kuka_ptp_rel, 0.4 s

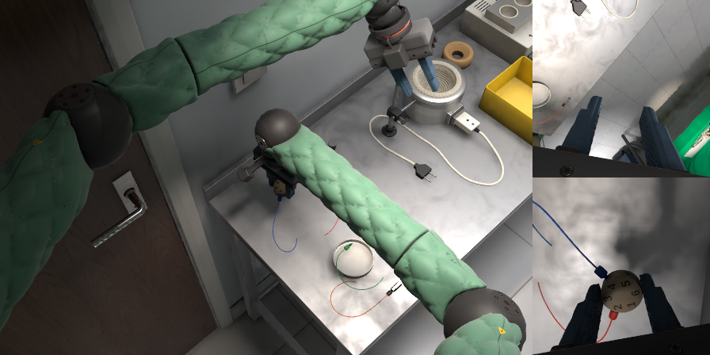R joints 45 25 -59 82 -132 90 83, 825 -104 78, 1 0 -100, 61 80 0, 39. L joints 82 -8 -87 47 109 -72 36, 877 -363 365, -23 -48 -85, -17 -84 52, 40. Torso joints 926. Camera 158 -187 1190, 52 9 -85, 8 -100 -6

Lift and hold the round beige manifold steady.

R: PTP_REL {A1 1.18, A2 8.48, A3 1.52, A4 12.11, A5 4.44, A6 -1.20, A7 -12.05}
R: GRIP(29.2)
L: PTP_REL {A1 0.01, A2 -0.04, A3 0.00, A4 -0.06, A5 -0.01, A6 -0.01, A7 0.00}
